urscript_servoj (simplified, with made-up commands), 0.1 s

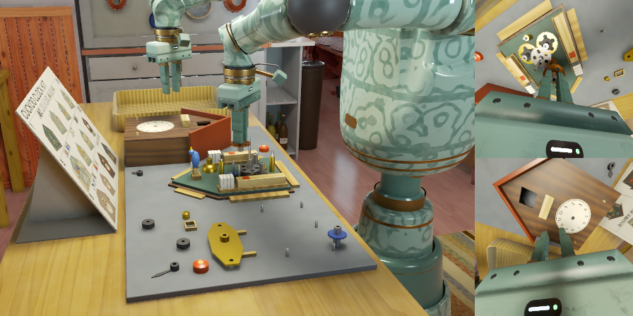R joints 100 40 -104 83 -114 96 -111, 539 -249 175, 0 0 -100, 83 56 0, 21. L joints 98 15 -107 99 116 -87 70, 418 26 125, 0 1 -100, 63 77 0, 11. Torso joints 387. Base. Camera 641 1027 475, -20 -91 -36, -98 21 -1
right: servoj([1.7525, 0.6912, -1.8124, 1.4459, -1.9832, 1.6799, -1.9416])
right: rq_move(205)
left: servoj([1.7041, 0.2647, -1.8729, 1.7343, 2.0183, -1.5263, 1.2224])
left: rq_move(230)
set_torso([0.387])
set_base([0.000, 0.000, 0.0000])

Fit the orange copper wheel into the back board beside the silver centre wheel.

right: servoj([1.7527, 0.6915, -1.8121, 1.4473, -1.9832, 1.6799, -1.9407])
left: servoj([1.6661, 0.2519, -1.8808, 1.7097, 1.9725, -1.5030, 1.2135])
left: rq_move(255)
set_base([0.000, 0.000, 0.0003])
